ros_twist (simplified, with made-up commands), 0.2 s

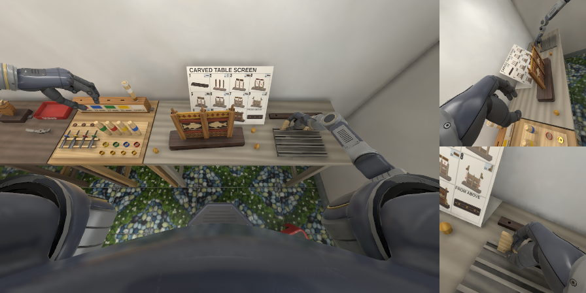R 571 -376 42, 1 34 -94, 100 -1 0, 4, tips 15 38 124, 24 56 125, 6 56 125, -10 40 64, -21 39 58. L 442 422 357, 12 -17 -98, -55 81 -21, 30, tips 15 -25 124, 24 -69 125, 6 -70 126, -10 -40 66, -22 -39 60. Base. Head 0 62. Camera 98 0 708, 47 0 -88, 0 -100 0

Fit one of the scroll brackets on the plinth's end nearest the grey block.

right_twist: {linear: {x: 0.001, y: 0.000, z: 0.010}, angular: {x: 0.00, y: 0.00, z: 0.00}}
right_gripper: {position: 0.000}
right_thumb: {thumb_x: 0.000, thumb_y: 0.000, thumb_z: 0.000}
right_index: {index_x: 0.000, index_y: -0.006, index_z: -0.002}
right_middle: {middle_x: 0.000, middle_y: -0.007, middle_z: -0.002}
right_ring: {ring_x: 0.000, ring_y: 0.000, ring_z: -0.012}
right_little: {little_x: 0.000, little_y: 0.000, little_z: 0.000}
left_twist: {linear: {x: 0.000, y: 0.000, z: 0.000}, angular: {x: 0.00, y: 0.00, z: 0.00}}
left_gripper: {position: 0.030}
left_thumb: {thumb_x: 0.000, thumb_y: 0.000, thumb_z: 0.000}
left_index: {index_x: 0.000, index_y: 0.000, index_z: 0.000}
left_middle: {middle_x: 0.000, middle_y: 0.000, middle_z: 0.000}
left_ring: {ring_x: 0.000, ring_y: 0.000, ring_z: 0.000}
left_little: {little_x: 0.000, little_y: 0.000, little_z: 0.000}
cmd_vel: {linear: {x: 0.000, y: 0.000}, angular: {z: 0.00}}
head: {pan: 0.00, tilt: 0.00}
